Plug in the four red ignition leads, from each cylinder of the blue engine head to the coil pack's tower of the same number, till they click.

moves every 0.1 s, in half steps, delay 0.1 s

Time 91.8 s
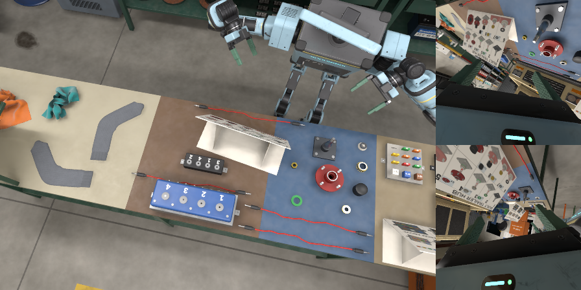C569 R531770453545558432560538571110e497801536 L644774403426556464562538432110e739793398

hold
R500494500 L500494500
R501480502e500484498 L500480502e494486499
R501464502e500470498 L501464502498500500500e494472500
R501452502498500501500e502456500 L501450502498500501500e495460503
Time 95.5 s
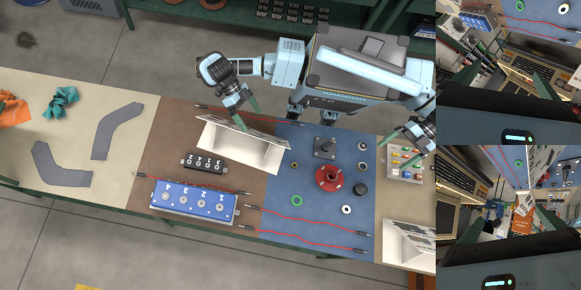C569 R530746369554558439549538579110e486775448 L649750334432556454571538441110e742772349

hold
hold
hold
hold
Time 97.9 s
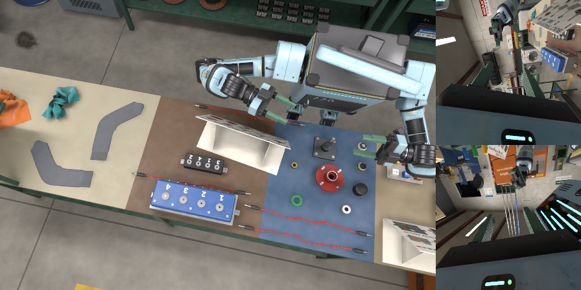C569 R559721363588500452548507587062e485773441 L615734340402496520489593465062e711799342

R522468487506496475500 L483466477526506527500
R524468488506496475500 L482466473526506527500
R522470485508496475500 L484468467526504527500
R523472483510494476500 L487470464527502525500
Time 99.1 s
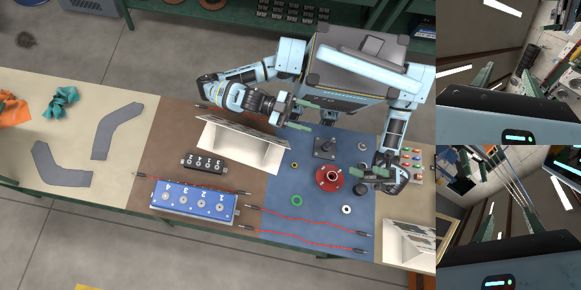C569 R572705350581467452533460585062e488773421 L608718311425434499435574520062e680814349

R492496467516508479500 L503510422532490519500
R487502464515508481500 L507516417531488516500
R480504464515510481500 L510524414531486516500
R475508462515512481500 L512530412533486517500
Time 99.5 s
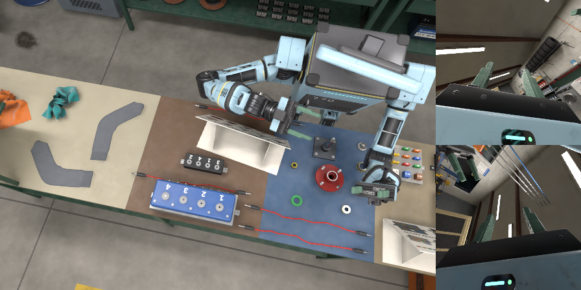C569 R571705342573462444531445578062e488768421 L609721293436427477424558529062e673816352

R467510467513514483500 L518534414531484514500e481504510
R461512467513516483500 L521538412530480512500e486502505
R457516468513516483500 L525544409530480510500e493500502
R452518469513516483500 L529550412530480510500
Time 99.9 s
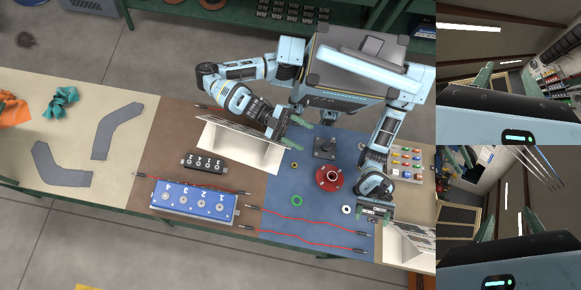C569 R563707334561458432530433568062e487762426 L613730274448429453414542531062e669817354

R450522469513518483500 L533554413530478510500
R448524470512518485500 L535558414531476508500
R449528472512518485500 L537562419529476507500
R453528475514518487500 L535562427527478507500
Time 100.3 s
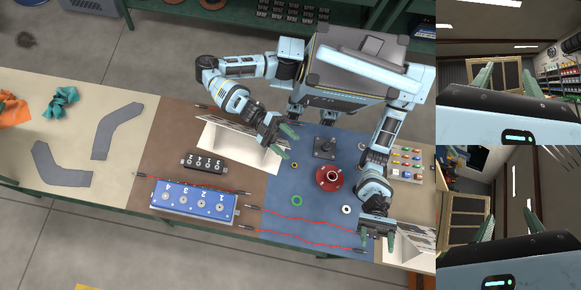C569 R552711328546458422529424558062e486757431 L620741255463439430407529524062e670816353

R469518484508510492500 L522542454517486504500
hold
R500502500
hold
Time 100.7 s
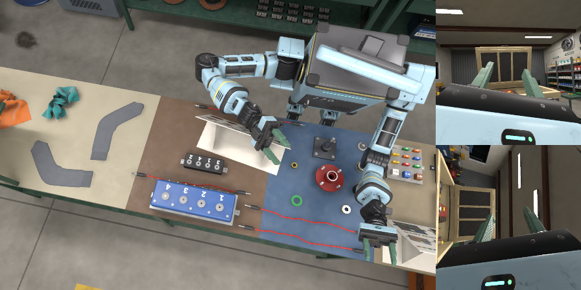C569 R547715325539460417528419552062e486757433 L624749248470446421405524519062e670815352

hold
hold
R478516490506508493500 L511524488511494497500
R457532481513516489500 L522550479521488491500
R452538477516518487500 L526560486524492479500
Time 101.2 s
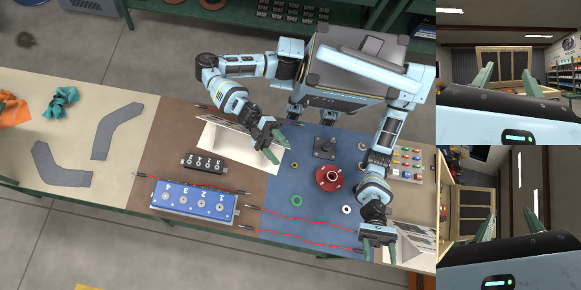C569 R545716324536461415528418550062e486757434 L625750247471448419405524518062e675815350

R450540479516518487500 L517554504522498471500
R449544483516518487500 L515550512519502466500
R453546484518518488500 L514550516519504466500
R454548486519518490500 L516548519519502468500
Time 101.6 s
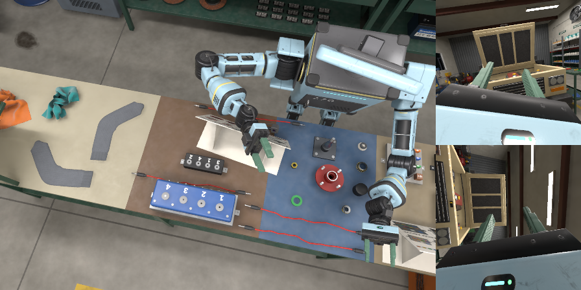C569 R534725319521469407525410536062e486757436 L630762247467468411410540519062e698810345

R455550489519518490500 L516548519519502468500
R457554491519518490500 L516548519519504466500
R459554491519516490500 L518546519519502466500
R461554492519516490500 L517546521519502468500
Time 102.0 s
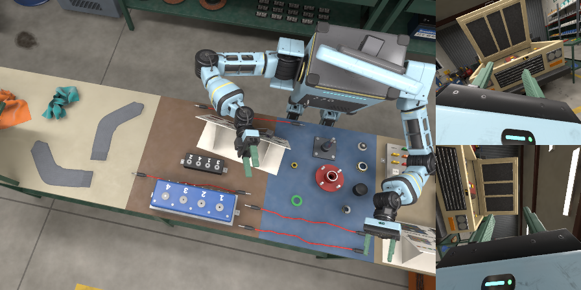C569 R524736317506482402522404519062e485758438 L633772251460490409423558528062e715801344

R460556494521516491500 L517546521519502468500
R463554491522514493500 L517544521519502468500
R464550487521514497500 L517542521519502466500
R467548483523514500500 L518540519519502466500
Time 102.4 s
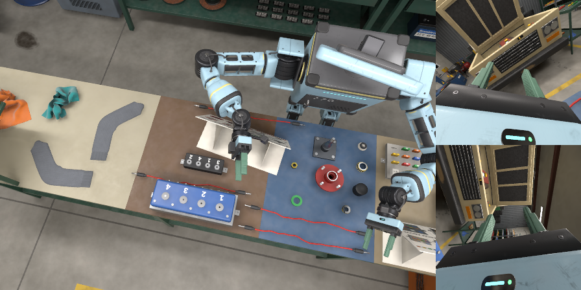C569 R516748315494497400517402502062e485759439 L637782255459513410440570537062e724793344

R468548479524514504500 L518538519517502467500
R467544477523512506500 L518538519517502467500e512462495
R469544476524512504500 L516538519519502468500
R473542477522512504500e504478468 L516534517519502468500
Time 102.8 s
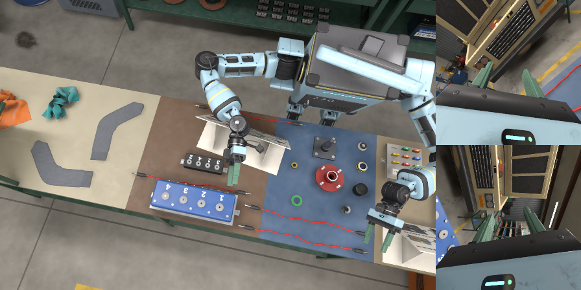C569 R508759311484514402519403483062e486757435 L641791260464535414459578548062e728785343

R478542480524512504500 L514534516519502466500
R486538482523514506500 L514532516519502466500
R494540484523514506500 L514532516519502468500
R503538486524512504500 L516530517519502468500
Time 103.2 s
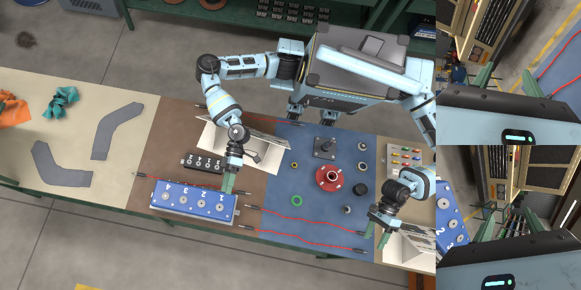C569 R504768306475530408519408465062e487753427 L644799264474555420480578560062e727779341

R509536490524512504500 L514526516517502467500
R517534492523512506500 L513526516517502467500
R520534495523514506500 L515526514519500466500
R528532495524514504500 L513524514519500466500
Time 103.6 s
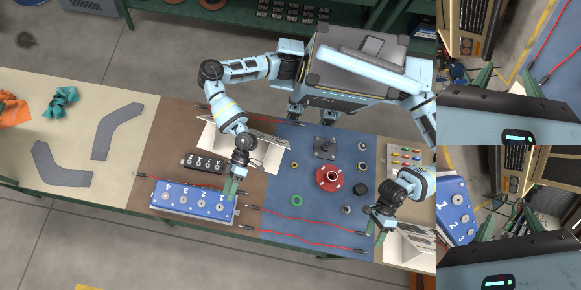C569 R505776304465545418519417447062e491749418 L647805267488569429500571570062e724775339

R532532496524512504500 L513522514519502468500
R535530499524512504500 L513520514517502467500
R541528500523512506500e533476444 L512518511517502467500
R543528501523512506500e540476442 L512518511519502466500
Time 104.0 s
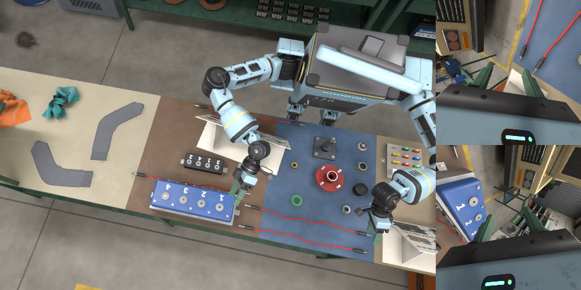C569 R512783303456557431516429432062e496744406 L650810270506580440518559579062e717772336

R545530501524512504500e542480443 L513520512517500465500
R547532504524514504500e546486442 L511524513517500467500
R547534504524512504500e548492442 L511526513519502468500
R545534503521512505500 L512526511517502467500
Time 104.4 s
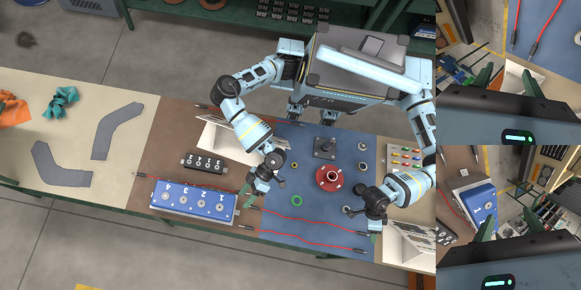C569 R522790303448566446511443419062e505740394 L653815273527583451531541586062e708770334

R543538503523512506500 L512532511517502467500
R541542502524512504500 L512538511519502468500
R538546504522512504500 L510542511517502467500
R530550506520512503500 L508550508514502469500
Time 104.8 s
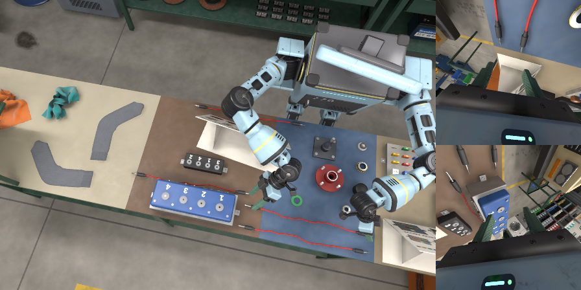C569 R532798304441572464505458409062e516741382 L656822276546580462540519589062e698772333

R522550504517510504500 L506554508513502474500
R512542503512506503500 L505550505511500482500
R506530501508502502500 L503538503505500489500
R502514500 L502520500501500494500
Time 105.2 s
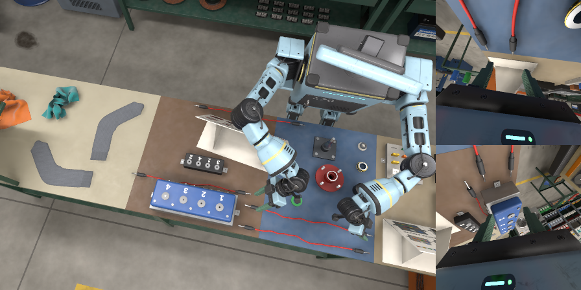C569 R537809305437574477499470404062e524746374 L657833277561573469543502590062e689777333

hold
hold
hold
Re504492499
